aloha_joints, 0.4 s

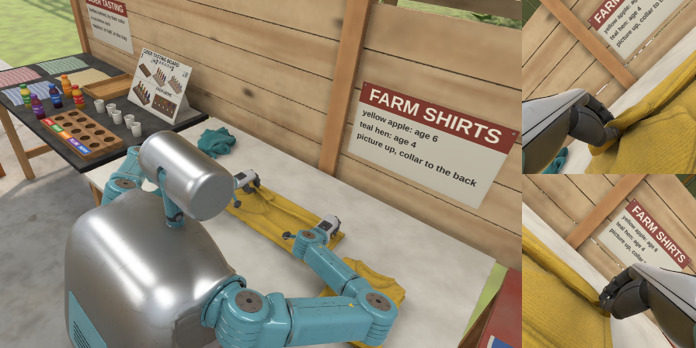R joints 89 37 -94 112 1 -71 91, 645 -114 31, 54 4 -84, 84 6 54, 0, tips 17 44 122, 23 53 125, 5 53 124. L joints 81 56 -85 124 1 -71 88, 612 225 39, 53 4 -85, -85 -5 -53, 0, tips 16 -41 123, 20 -57 125, 4 -55 124. Torso joints 165. Base. Camera -153 -516 906, 59 55 -60, 70 -71 4
[1.418, 0.973, -1.486, 2.158, 0.017, -1.245, 1.528, 0.00, 0.016, -0.041, 0.123, 0.020, -0.057, 0.125, 0.004, -0.055, 0.124, 1.545, 0.654, -1.636, 1.950, 0.015, -1.231, 1.594, 0.00, 0.017, 0.044, 0.122, 0.023, 0.053, 0.125, 0.005, 0.053, 0.124, 0.165, 0.000, 0.000, 0.000]

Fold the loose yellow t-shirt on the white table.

[1.377, 0.972, -1.497, 2.157, -0.078, -1.244, 1.568, 0.00, 0.017, -0.054, 0.118, 0.021, -0.045, 0.121, 0.004, -0.051, 0.122, 1.513, 0.655, -1.646, 1.959, -0.070, -1.244, 1.629, 0.00, 0.019, 0.070, 0.109, 0.019, 0.035, 0.116, 0.005, 0.044, 0.120, 0.165, 0.000, 0.000, 0.000]
